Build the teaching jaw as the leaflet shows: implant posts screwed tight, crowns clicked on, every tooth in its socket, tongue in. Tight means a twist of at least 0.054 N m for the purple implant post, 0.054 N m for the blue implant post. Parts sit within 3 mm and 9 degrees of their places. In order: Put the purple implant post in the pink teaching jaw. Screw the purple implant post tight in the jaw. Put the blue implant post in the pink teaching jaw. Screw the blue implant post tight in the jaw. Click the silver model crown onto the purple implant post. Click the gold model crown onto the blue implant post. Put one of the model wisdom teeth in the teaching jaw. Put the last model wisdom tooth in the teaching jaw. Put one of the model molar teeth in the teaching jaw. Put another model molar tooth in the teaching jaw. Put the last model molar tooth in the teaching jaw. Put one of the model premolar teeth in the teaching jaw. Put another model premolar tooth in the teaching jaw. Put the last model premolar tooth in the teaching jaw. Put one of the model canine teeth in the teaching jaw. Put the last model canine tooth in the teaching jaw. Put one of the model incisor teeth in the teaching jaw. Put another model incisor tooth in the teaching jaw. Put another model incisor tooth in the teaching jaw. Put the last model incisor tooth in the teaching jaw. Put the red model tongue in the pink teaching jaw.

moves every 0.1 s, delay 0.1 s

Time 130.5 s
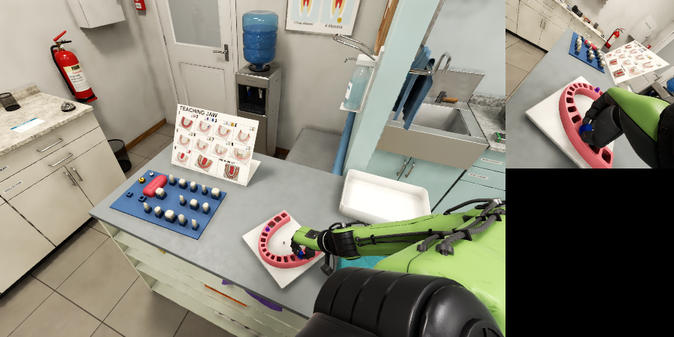C542 R540681346501600501444499583011t515533624i524559626m506559626r490540565e599582299 E458542

R500501500499552503500t502513495i498492497r500500497
R499501499501552500500r500500497
R499501499500552499500t501514495r500500497
R499500500498552500500r500500497
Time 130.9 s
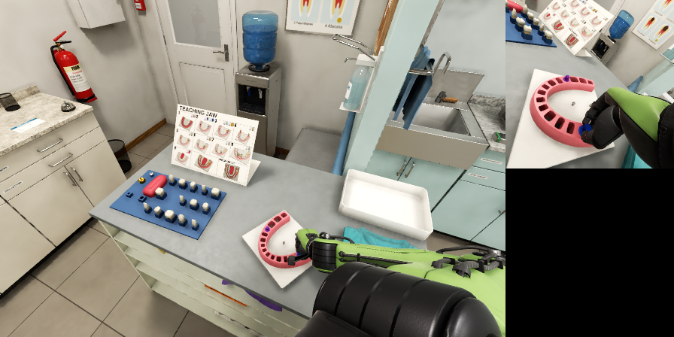C542 R540681346500600501519499598010t516534624i524558626m506558626r490540561e594604285 E458542

R499500500497553501500t501513496r500501497
R499500500498552500500
R499500500499552500500
R499500500502552500500t501514496i499493498r500501498
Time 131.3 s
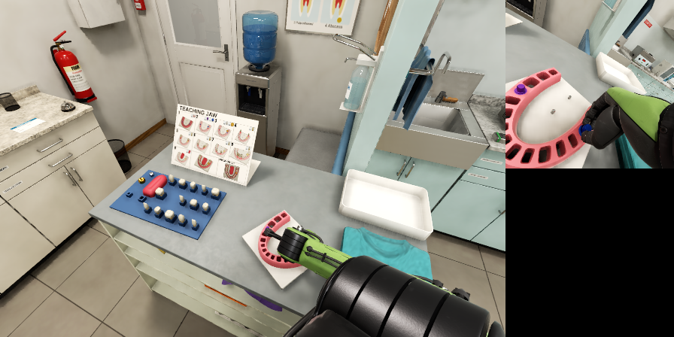C542 R540681346499600499583502556010t515533624i523558625m506558626r490541558e575622283 E458542

R498500499504549499500
R498500500504530499500
Rr500501499
R499500500500501500500
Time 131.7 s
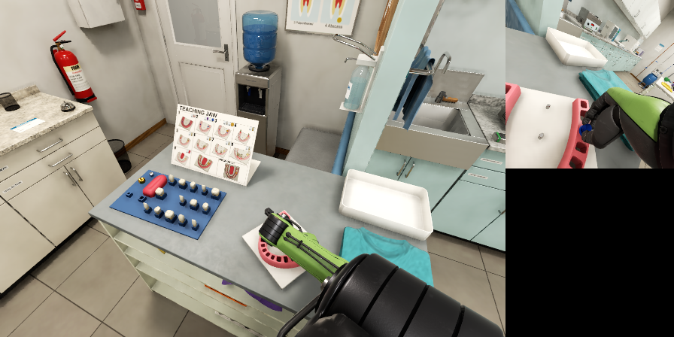C542 R540681346501600504599499513010t515534624i524558626m506559626r490542556e565628287 E458542

R499500500500500500500
hold
Rt502510497i499495498m500493497
Rt501503499i500498499m500498499
R498500500500499500500t500499500i500501500m500501500
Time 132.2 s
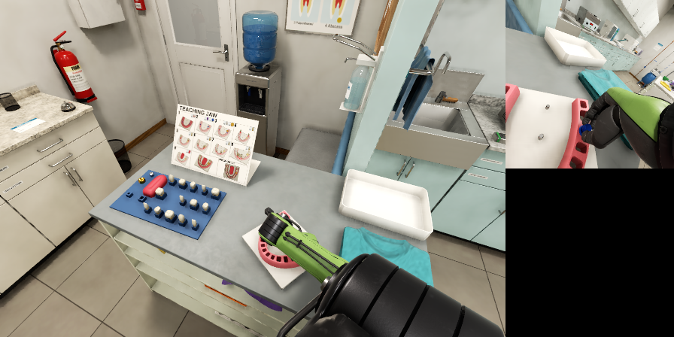C542 R539681346501600504599499513010t515533624i525558626m507559626r490543556e564628287 E458542

R498500501500498500500t500498500i500502500m500502500
R499500501499495500500t500497500i499503500m500504500
R500500501497477501500t500495500i499504500m500504500
R501500500495458501500i500507500m500506499r500498504
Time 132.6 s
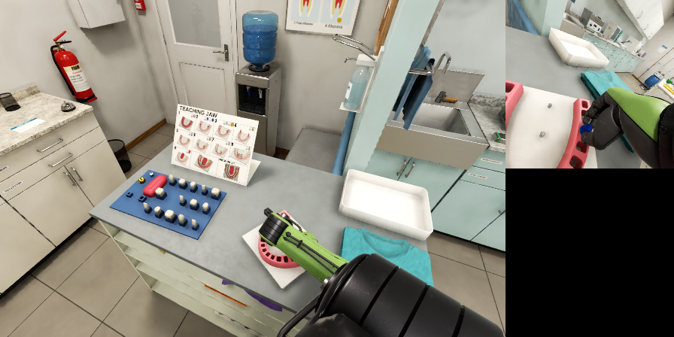C542 R539681346499600501596500528018t515530624i524562626m506563626r490543556e568626286 E458542

R501500499497449501500i500505500m500504499r500499505
R501500499501447501500m500502499r500499505
R500500499502447500500r500499506
R499501498502447499500m500499500r500499505
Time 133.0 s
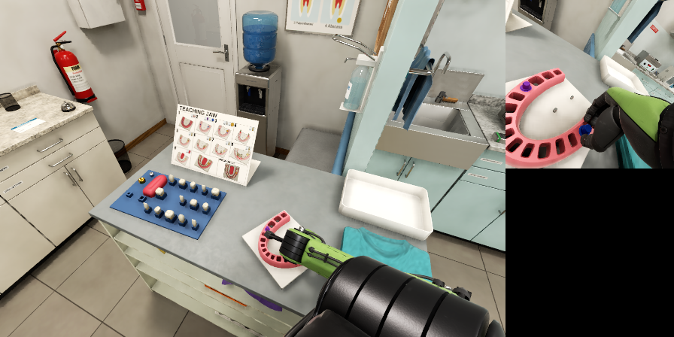C542 R540681346500600499549501587024t515528624i524566626m506567625r490541562e586613282 E458542

R499501499502447500500
R500500499501447502500r500500502
R501500500499447501500
R500500500499447499500
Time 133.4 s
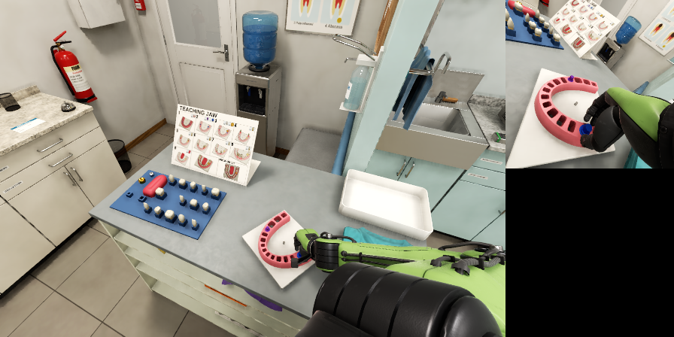C542 R540681346500600501481499598024t515527624i524566626m506566625r490540566e598595288 E458542

R499500500504447495500
R499500499508451494500
R500499498507470496500
hold
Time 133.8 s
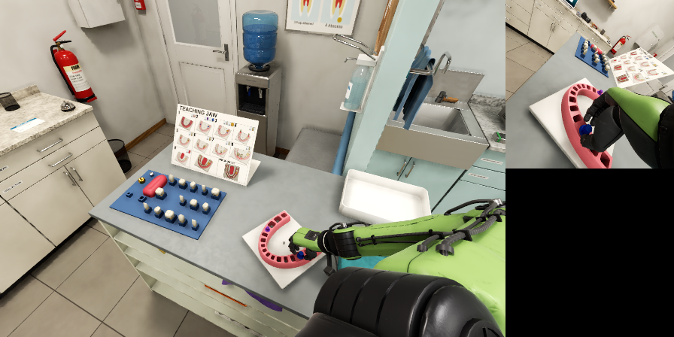C542 R540681346504599510419497558024t515527624i524566626m506566625r490540566e599579300 E458542

hold
R500500501500500500500
hold
hold
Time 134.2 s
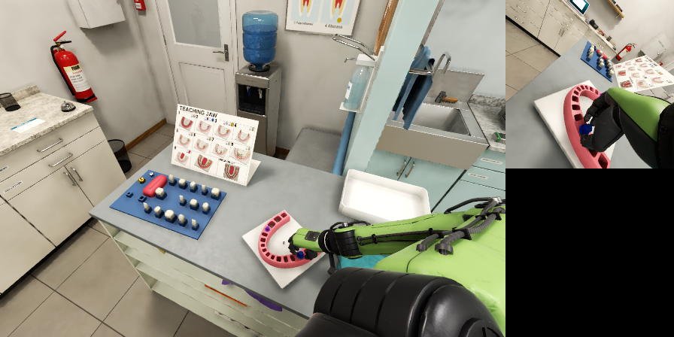C542 R540681346504599511418497557024t515527624i524566626m506566625r490540566e599579300 E458542

R500499500499501500500t500503500i500494499m500496500
Rt500504500m500495500
R500500500500501500500t500504500i500494500m500495500
R500501500500502500500t500504500i500496500m500495500
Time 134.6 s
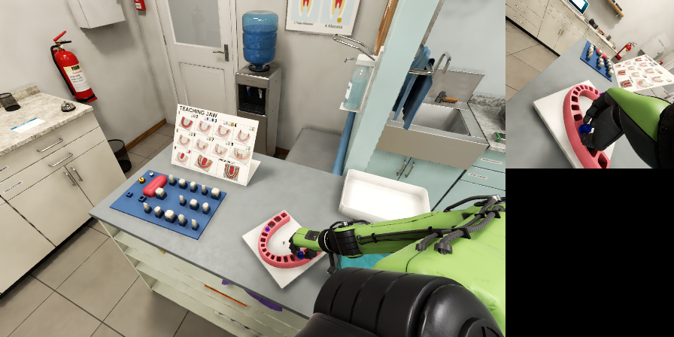C542 R540681346504599510419497558016t515530624i524561625m506562625r490540566e599579301 E458542

R500500500499503501500t500504500i500496500m500495500
R500500500498507501500t500504500i500499500m500495500
R500501501495523503500t501502499i499498499m500498499
R501500501492541506500t501507497i499496498m499496497r500500498
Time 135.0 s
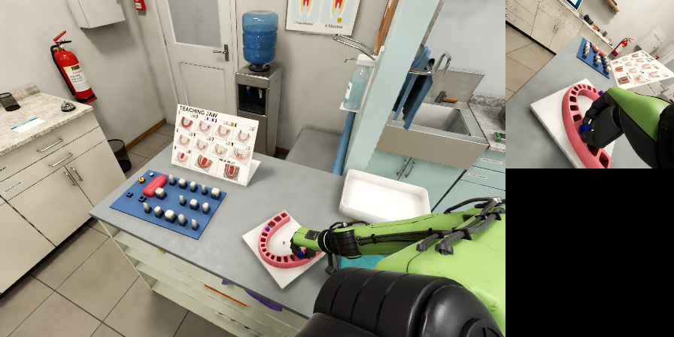C542 R540681346504600508425498566011t515533625i524559626m507559626r490540566e599579300 E458542

R501500501495549506500t502513496i499494498m499494496r500500497
R500500500499551503500t502513496i499493498m499492496r500500497
R499500499501552500500m500494497r500500497
R499500500500551499500r500500497
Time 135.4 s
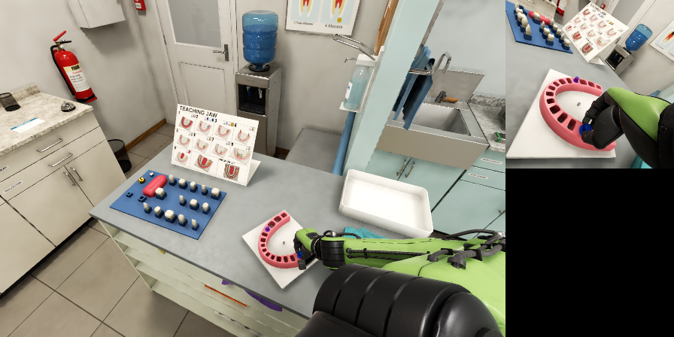C542 R540681346499600501498499600010t515534624i524558625m506559625r490541563e597597287 E458542

R498500501498551500500t501512496m500493497r500500497
R499500502498551501500r500500497
R499500501498551500500
R499500501498551499500r500501497
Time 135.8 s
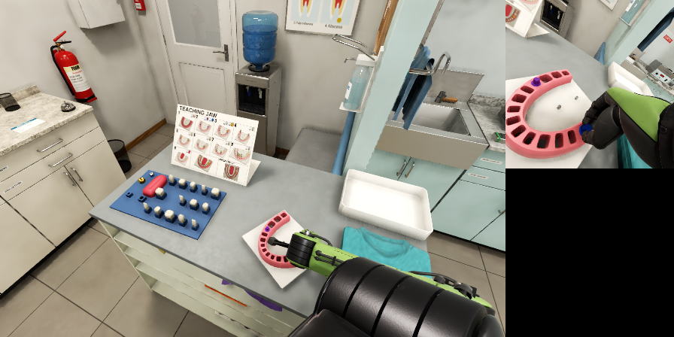C542 R540681346498600499568502573010t514534624i524558625m506559625r490541559e581618282 E458542

R499500501501551499500
R498500501504547499500
R498500500503530499500t503512496r500501499
R499500501501511499500
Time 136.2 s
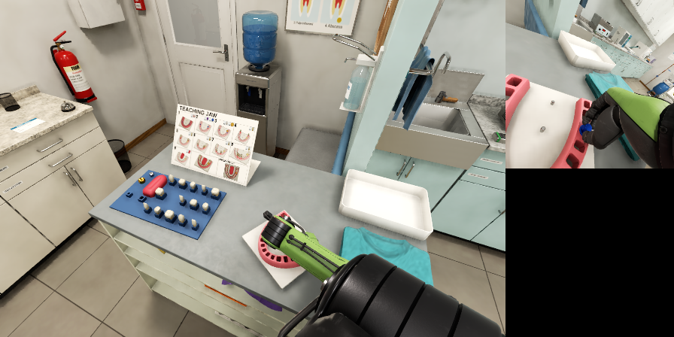C542 R539681346500600502598500521010t514534623i524558625m506560625r490542557e567627286 E458542

hold
hold
R499500501500498500500t501506499i499497499m500496499
Rt499500500i500499500m500501500
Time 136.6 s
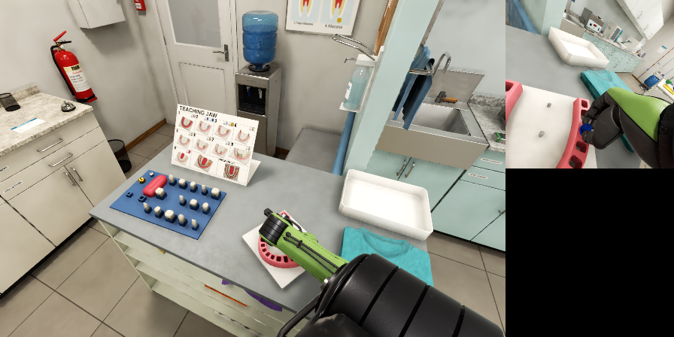C542 R539681346500600502599499517010t514534624i524558625m506559625r490542556e565627287 E458542

R499500501500498500500t500499500i500501500m500502500
R499500501499495500500t500497500i500503500m500503500
R500500501498478501500t501496500i500504500m500504500
R501500501497459502500t501496500i500506500m500505500r500499502
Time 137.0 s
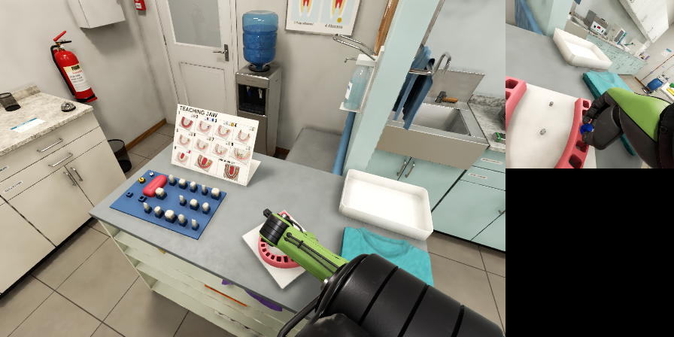C542 R539681346499600500595501532016t514531624i524561626m506563626r490542556e568626286 E458542

R501500499499451501500r500499505
R501500498501449501500i499503500r500499505
R500500499502449500500t500499501r500499506
R499501499502449499500r500499505
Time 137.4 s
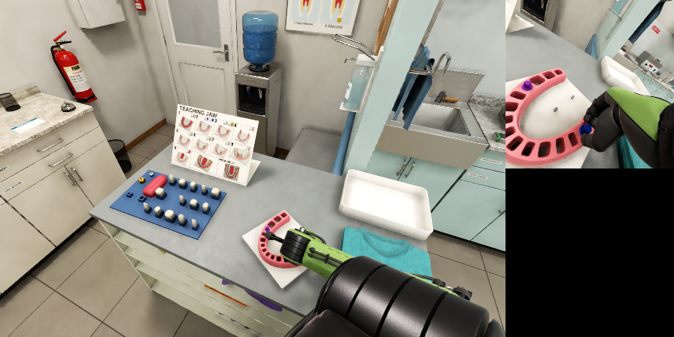C542 R540681346500600499548501588023t515528624i524566626m506566626r490541562e586613282 E458542

R499501499502449500500m501500500
R500500499501449501500r500500502
R501499500500449501500
R500500500500449500500
